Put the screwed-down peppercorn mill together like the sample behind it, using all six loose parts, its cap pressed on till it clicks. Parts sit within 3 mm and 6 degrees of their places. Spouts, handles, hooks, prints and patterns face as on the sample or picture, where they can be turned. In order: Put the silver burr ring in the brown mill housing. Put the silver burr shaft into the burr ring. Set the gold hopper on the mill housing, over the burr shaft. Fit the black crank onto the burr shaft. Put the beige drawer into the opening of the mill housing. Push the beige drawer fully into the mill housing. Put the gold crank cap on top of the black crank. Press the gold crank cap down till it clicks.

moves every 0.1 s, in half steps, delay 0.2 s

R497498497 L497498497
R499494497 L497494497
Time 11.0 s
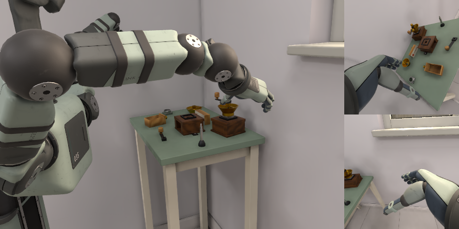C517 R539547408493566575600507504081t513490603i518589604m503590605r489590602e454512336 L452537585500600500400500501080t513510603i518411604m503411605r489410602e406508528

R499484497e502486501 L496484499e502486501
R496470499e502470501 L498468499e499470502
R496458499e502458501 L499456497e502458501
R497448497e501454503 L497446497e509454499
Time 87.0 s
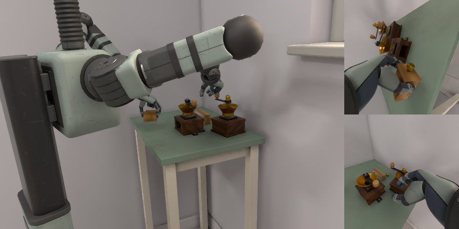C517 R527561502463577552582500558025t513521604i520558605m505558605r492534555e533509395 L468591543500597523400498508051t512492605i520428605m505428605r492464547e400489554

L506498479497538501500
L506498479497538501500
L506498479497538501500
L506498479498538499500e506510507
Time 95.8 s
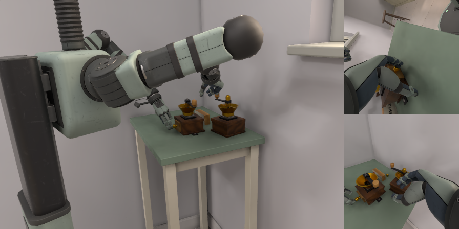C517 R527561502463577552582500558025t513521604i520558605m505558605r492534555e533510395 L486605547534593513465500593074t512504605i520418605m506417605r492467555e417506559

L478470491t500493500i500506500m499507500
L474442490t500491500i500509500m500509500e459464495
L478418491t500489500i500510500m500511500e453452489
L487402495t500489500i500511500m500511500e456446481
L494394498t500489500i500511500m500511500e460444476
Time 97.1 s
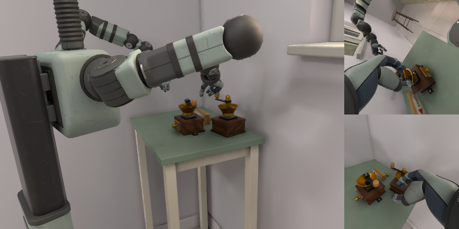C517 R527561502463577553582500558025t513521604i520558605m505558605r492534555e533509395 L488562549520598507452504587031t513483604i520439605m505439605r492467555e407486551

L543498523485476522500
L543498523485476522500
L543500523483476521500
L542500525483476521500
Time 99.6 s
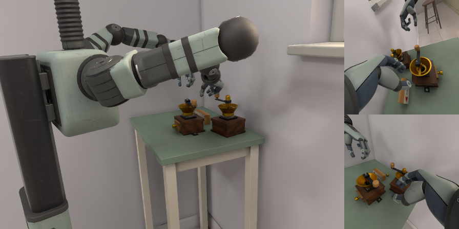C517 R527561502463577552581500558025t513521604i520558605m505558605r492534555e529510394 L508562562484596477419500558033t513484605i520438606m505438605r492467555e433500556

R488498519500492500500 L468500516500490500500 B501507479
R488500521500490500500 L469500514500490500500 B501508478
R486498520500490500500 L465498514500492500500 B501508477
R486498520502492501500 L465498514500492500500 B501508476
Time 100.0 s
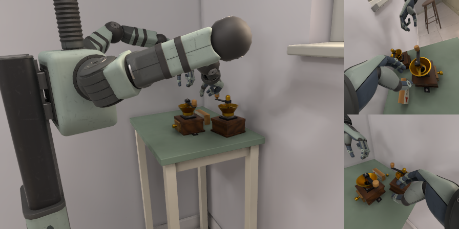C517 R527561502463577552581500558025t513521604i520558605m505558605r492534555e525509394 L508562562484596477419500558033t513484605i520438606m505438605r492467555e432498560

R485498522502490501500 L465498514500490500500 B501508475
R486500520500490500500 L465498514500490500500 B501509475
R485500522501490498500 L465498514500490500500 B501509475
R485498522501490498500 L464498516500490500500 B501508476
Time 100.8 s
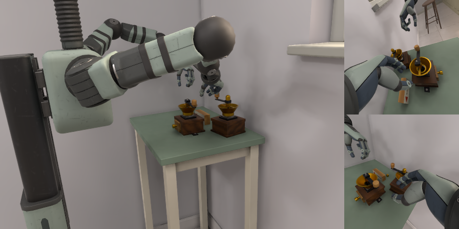C517 R527561503463577552581500558025t513521604i520558605m505558605r492534555e517509394 L508562562484596477419500558033t513484605i520438606m505438605r492467555e431494569

R487498518500490500500 L469498514500492500500 B501508478
R488498519500492500500 L470498512500492500500 B501507480
R489500517500494500500 L472498511500492500500 B501507481
R489500513502494501500 L473498509500492500500 B501506481
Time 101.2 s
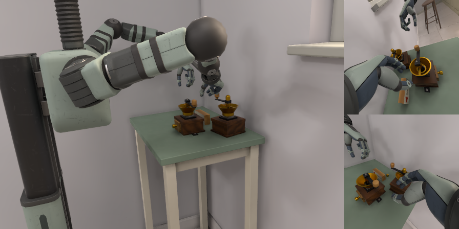C517 R527561503463577552581500558025t513521604i520558605m505558605r492534555e513509395 L509562562484596478419500558033t513484605i520438606m505438605r492467555e430495573

R489498513502492501500 L475498510500494500500 B500506483
R491498512500492500500 L477498509500494500500 B500505485
R492498510 L479498505500494500500 B500505486
R492498510500496500500 L481498506 B501504488
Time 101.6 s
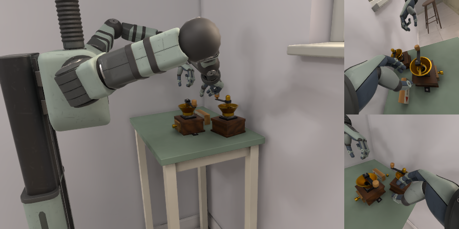C517 R527561503462576552581500558025t513521604i520558605m505558605r492534555e510509395 L509562562484596477419500559033t513484605i520438606m505438605r492467555e429495576

R493498506 L485498505502496501500 B501503490
R496500505500496500500e504510506 L488498504 B501503492
R497500503 L491496501500498500500 B500502493
R496498500 L492498499 B500502496
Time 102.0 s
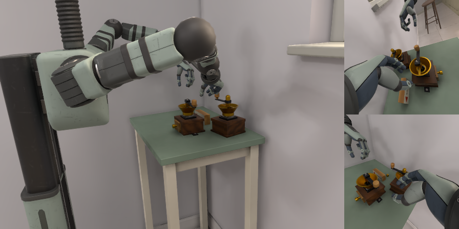C517 R527561503463577552582500558025t513521604i520558605m505558605r492534555e508510395 L509562562484596478419500558033t513484605i520438606m505438605r492467555e430495578

hold
hold
hold
hold
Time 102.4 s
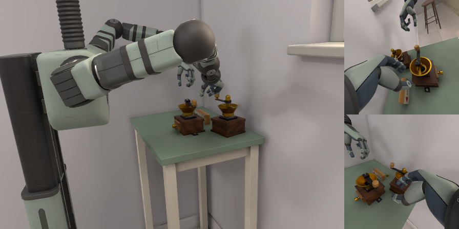C517 R527561503463577552582500558025t513521604i520558605m505558605r492534555e508510395 L509562562484596477419500559033t513484605i520438606m505438605r492467555e430495579

L501500498
L511510500
L523524502
L542544507
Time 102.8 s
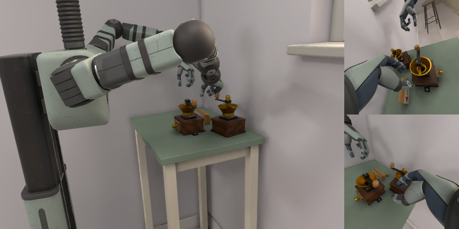C517 R527561503463577552582500558025t513521604i520558605m505558605r492534555e508510395 L509562562484596477419500559033t513484605i520438606m505438605r492467555e431495579

L560558510
L570568512500498500500
L574572513
L576574514501498498500
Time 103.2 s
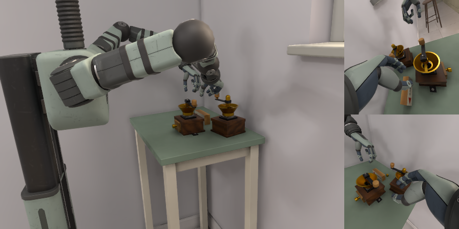C517 R527561503463577552582500557025t513521604i520558605m505558605r492534555e508510396 L519572564483596477419500559033t513484605i520438606m505438605r492467555e445502577

L576574514
L570570512
L565566510
L548548508
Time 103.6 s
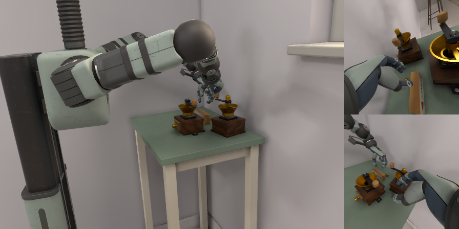C517 R527561503463577552582500558025t513521604i520558605m505558605r492534555e508510395 L536588568484596477418500558033t513484605i520438606m505438605r492467555e463519571

L530532505
L515514501
hold
L497498497
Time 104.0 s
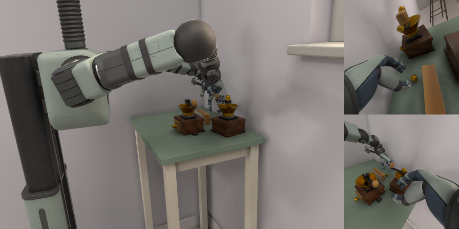C517 R527561503463577552582500558025t513521604i520558605m505558605r492534555e508510395 L546598571484596477418500558033t513484605i520438606m505438605r492467555e472535562

hold
L495498496
hold
hold
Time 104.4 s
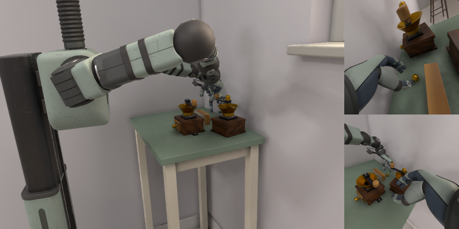C517 R527561503463577552582500558025t513521604i520558605m505558605r492534555e508510395 L546599571484596477418500557033t513484605i520438606m505438605r492467555e473535562

hold
hold
L494506493t500499500i500501500
L491518490
L487530489
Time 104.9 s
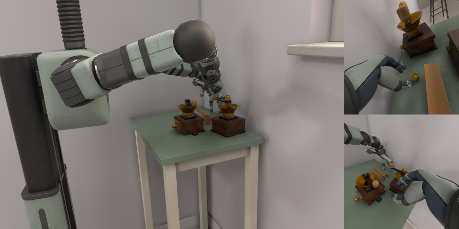C517 R527561503463577552582500558025t513521604i520558605m505558605r492534555e508510395 L546599571484596477418500557032t513483605i520438606m505438605r492467555e473535562

L485534488
L487532489
L489524489
L493512491
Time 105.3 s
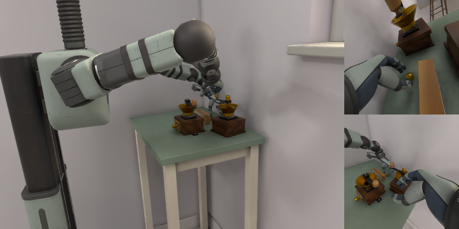C517 R527561503463577552582500558025t513521604i520558605m505558605r492534555e508510395 L544606569484596477418500557031t513483605i520439606m505438605r492467555e471537563

hold
hold
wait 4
L496496494
hold
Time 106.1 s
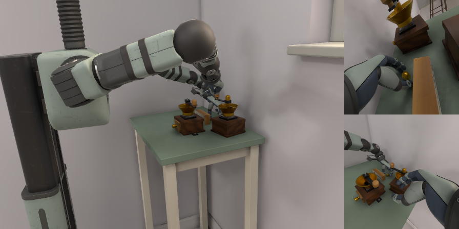C517 R527561503463577552582500558025t513521604i520558605m505558605r492534555e508510395 L544608568484596477418500557031t513483605i520439606m505438605r492467555e471538563

L496496494
hold
hold
Lt500498500i500502500m500502500
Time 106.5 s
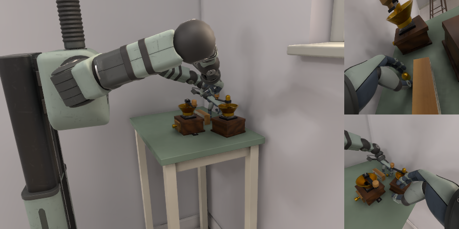C517 R527561503463577552582500558025t513521604i520558605m505558605r492534555e508510395 L544608568484596477418500557031t513483605i520439606m505438605r492467555e471537564

Lt500494500i500506500m500505500
Lm500505500
Lt500494500i500506500m500505500
Lt500495500i500506500m500505500
Lt500495500i500506500m500505500
Lt500495500i500506500m500505500
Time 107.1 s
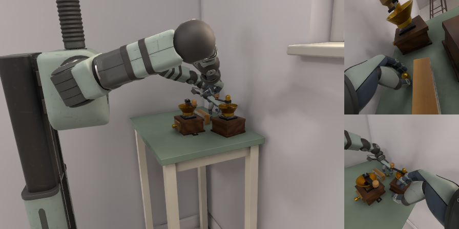C517 R527561503463577552582500558025t513521604i520558605m505558605r492534555e508510395 L544608568484596477418500557019t513476605i520446606m505444605r492467555e471537564

Lt500496499i500503499m500502499
Lt501488496i499505498m500504498r500499499
Lt502480492i498508496m500507496r500500497
Lt502479492i498509496m499509496
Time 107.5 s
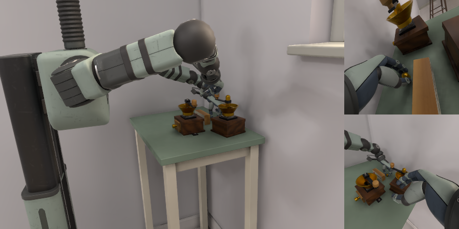C517 R527561503463577552582500558025t513521604i520558605m505558605r492534555e508510395 L544608568484596477418500557014t513475605i520449606m505447606r492467555e471537564

Li498511496m499510495r500500498
Lr500500498
Lm500510496r500500498
Lr500500498
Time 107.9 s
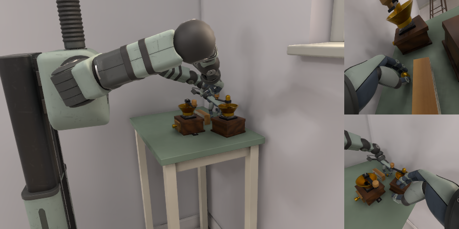C517 R527561503463577552582500558025t513521604i520558605m505558605r492534555e508510395 L544608568484596477418500557012t513473604i520449605m505447605r492466552e471537564

hold
L495484496r500500498
L495466496500498500500
L489442494500494500500
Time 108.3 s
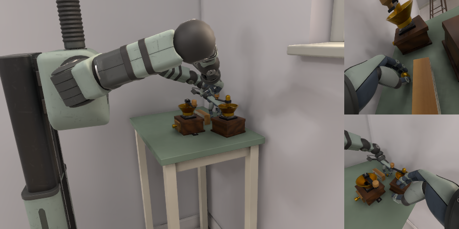C517 R527561503463577552582500558025t513521604i520558605m505558605r492534555e508510395 L544608568484596477418500557012t513473604i520449605m505447605r492466550e471536564

L481422488502490501500t501481493r500499499
L467418481502482501500
L457424473502474501500e431414540
L449432466500468500500e423428539
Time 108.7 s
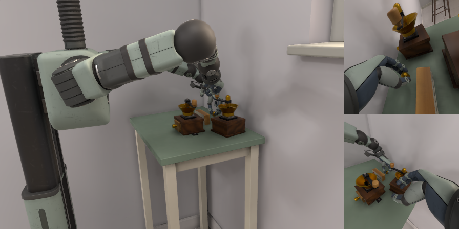C517 R527561503463577552582500558025t513521604i520558605m505558605r492534555e508510395 L542595566485596477415499553012t513473604i520449605m505447605r492466548e463519570

L445436460502466501500r500499499e421442534
L443442459501466503500e424454527
L444440457501466503500
L444440457501466503500
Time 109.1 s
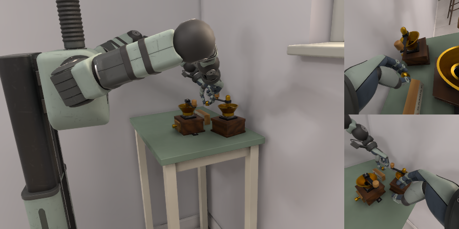C517 R527561503463577552582500558025t513521604i520558605m505558605r492534555e508510395 L532582559491596475405499531012t513473604i520450605m505447605r492465548e446505578

L445442460501466503500
L445442460500464500500
L447444460500466500500
L450462462501468503500
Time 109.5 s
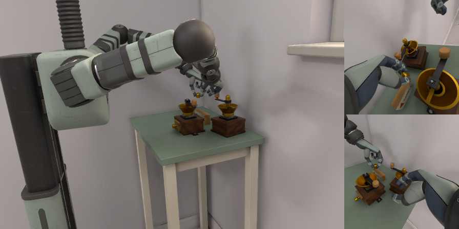C517 R527561503463577552582500558025t513521604i520558605m505558605r492534555e508510395 L521569551496596474400498506012t513473604i520450605m505447605r492464547e431500581

L455484466501472503500
L471510476501482503500
L485524488500492500500
L495522496
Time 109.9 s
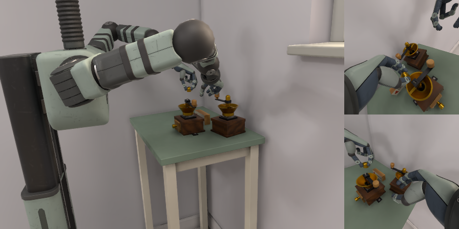C517 R527561502463577552582500558025t513521604i520558605m505558605r492534555e508510396 L511563543502597474401498484012t513473604i520450605m505447605r492464547e426497581

L498512499
hold
L497498497
hold
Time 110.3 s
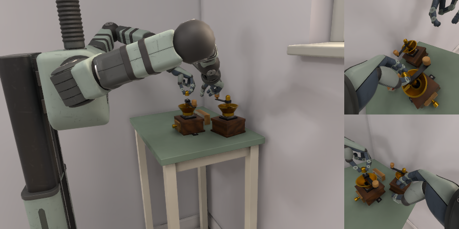C517 R527561503463577552582501558025t513521604i520558605m505558605r492534555e508510396 L510567543502597474402497482012t513473604i520450605m505447605r492464547e426498581

hold
hold
hold
hold
L499500497
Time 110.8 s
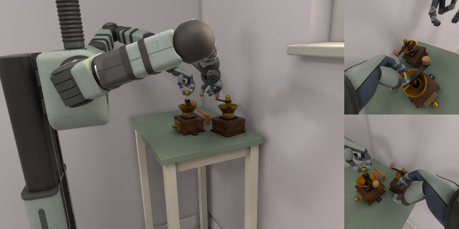C517 R527561503463577552582500558025t513521604i520558605m505558605r492534555e508510396 L510567543502597474402497483012t513473604i520450605m505447605r492464547e426498581

hold
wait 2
L498502499501500498500
L498506499501500496500t500481493
L498508499
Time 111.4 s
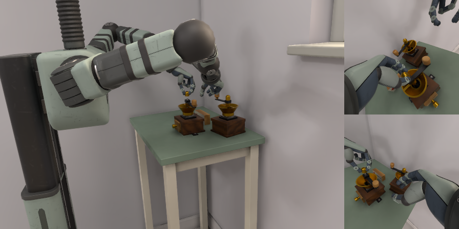C517 R527561503463577552582500558025t513521604i520558605m505558605r492534555e508510396 L511568543503597474402498483012t513473604i520450605m505447605r492464547e426499581

L498508499501500498500
L498508499
L498508499
L498506499499500497500
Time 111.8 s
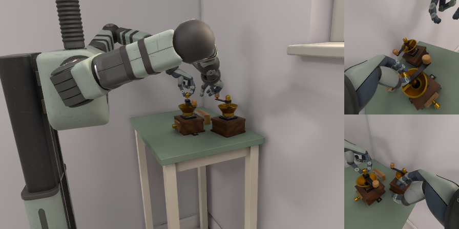C517 R527561503463577552582500558025t513521604i520558605m505558605r492534555e508510396 L511570543504597475402499483012t512473604i520450605m505447605r492464547e426500582

L497506501
L497504501498500499500
hold
hold
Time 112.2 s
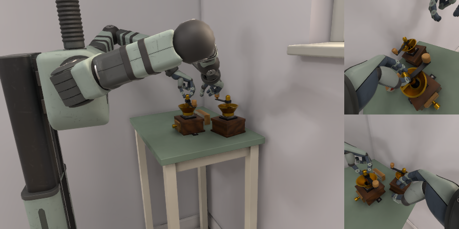C517 R527561503463577552582500558025t513521604i520558605m505558605r492534555e508510396 L511572544505596474402500483012t512473604i520450605m505447605r492464547e426502583

hold
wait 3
Rt504501501i500503500m500501500
Rt523512499i501519500m500510502r500499506
Rt539528488i502541493m500535502r499507528
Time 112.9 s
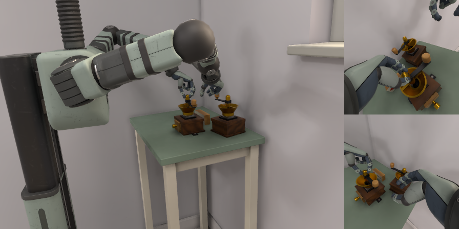C517 R527561503463577552582500558025t513521604i520559605m505558605r492534555e508510396 L511572544505596474402500483012t512473604i520450605m505447605r492464547e425502583

Rt539544474i502549483m499558490r496541545
Rt519551464i501540480m498556481r494579527
Rt497543468i500523483m498536479r495581498
Rt489526480i500511490
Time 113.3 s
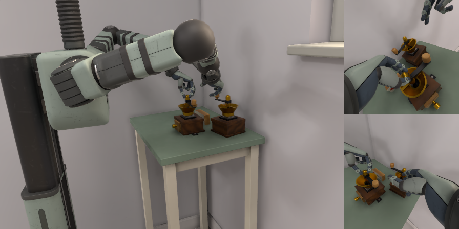C517 R527561503463577552582500558037t560561582i523608592m505613600r489570602e508510396 L511572544505596474402500483012t512473604i520450605m505447605r492464547e425502583

Rt491510493i500505494m500505494
Rt494503499i500503497m500504495r499505494
Rt496502499m500503496 Lt501490497i499505498m500505498
Rr500501499 Lt500501500i500501500m500501500
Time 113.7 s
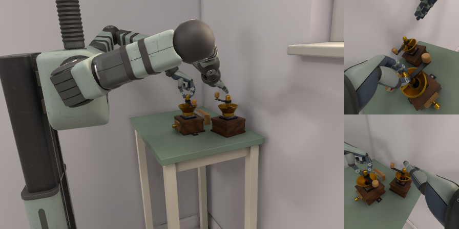C517 R527561503463577552582500558024t549586563i523620582m504626590r485621583e508510396 L511572544505596474402500483012t512473604i520450605m505447605r492464547e425502583

Li500499500m500499500
hold
Lt500499500i500499500m500499500
Lt500500499i500499500m500499500
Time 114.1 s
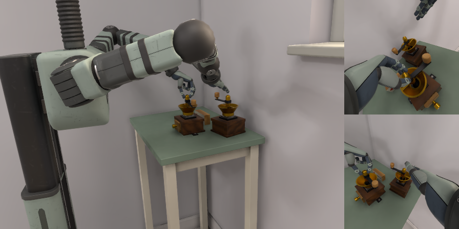C517 R527561503463577552582500558023t546588562i523621581m504626590r485622582e508510396 L511572544505596474402500483016t512475605i520448605m505446605r492464547e425502583

Lt500504500i500494500m500495500
Lt500509500i500490500m500491500r500501504
Lt501509500i500491500
Lt501506500m500496500r500501505
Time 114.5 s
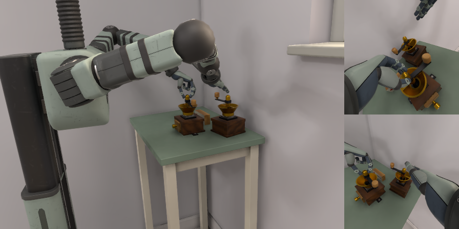C517 R527561503463577552582500558023t546588562i523621581m504626590r485622582e508510396 L511571544505596474402500483024t512479604i520443606m505441605r492465548e425502583

Lr500501505
hold
R497500503499500497500
R492502514498500493500 Lr500500501
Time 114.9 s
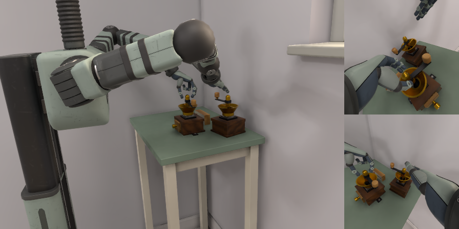C517 R527561503463577552582500558023t546588562i523621581m504626590r485622582e508510396 L511571544505596474402500483035t513485604i520438606m505437606r492466554e425502583

R488506532496500483500 Lt500499500
R484512547492502476500
R481516561492502471500 L497490501
R479518567491502469500 L497476503
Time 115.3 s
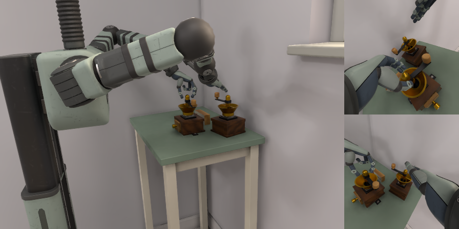C517 R525563509472582550582494557023t546588562i523621581m504626590r485622582e509508403 L511571544505596474402500483034t513484604i520438606m505437606r492466555e425502583

R477518571489502466500 L496462511498494499500
R477518571490504464500e487492602 L494452521498486499500
R477518571490502464500e482500604 L492458533497478497500e476510506
R477518571490502464500e473506605 L491478541497470497500e480528514
